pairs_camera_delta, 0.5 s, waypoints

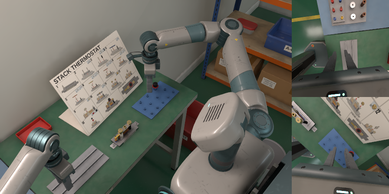R 17 -48 1302, 1 67 74, -2 -74 67, 34. L -282 299 957, 1 67 74, -80 -44 41, 33. Base. Camera 1026, -1 -67 -74

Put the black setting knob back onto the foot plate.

R: position x=+31 y=-33 z=+54 rotation rx=-0.3 ry=-30.5 rz=-34.0 | L: position x=+0 y=+0 z=+0 | base forward=+0 left=+0 turn_left=+0.0
